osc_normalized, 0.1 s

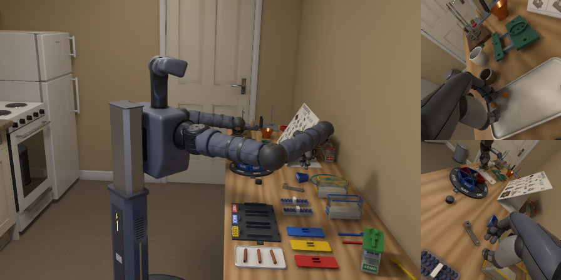R 480 -460 153, 2 6 -100, 62 78 6, 15, tips 15 32 124, 23 62 126, 7 62 125, -10 40 66, -22 39 59. L 693 111 19, 3 2 -100, -72 -69 -3, 20, tips 15 -29 124, 24 -64 125, 7 -64 125, -10 -40 66, -22 -39 60. Base. Camera -924 -1321 744, 66 69 -29, 72 -69 3

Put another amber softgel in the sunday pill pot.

[0.000, 0.000, 0.000, 0.000, 0.000, 0.000, 0.68, 0.000, 0.000, 0.000, 0.000, 0.000, 0.000, 0.000, 0.000, 0.000, 0.000, 0.000, 0.000, 0.000, 0.000, 0.000, 0.000, 0.000, 0.000, 0.013, 0.006, 0.000, 0.76, 0.000, 0.000, 0.000, 0.000, 0.006, 0.000, 0.000, 0.006, 0.000, 0.000, 0.000, 0.000, 0.000, 0.000, 0.000, 0.000, 0.000, 0.000]
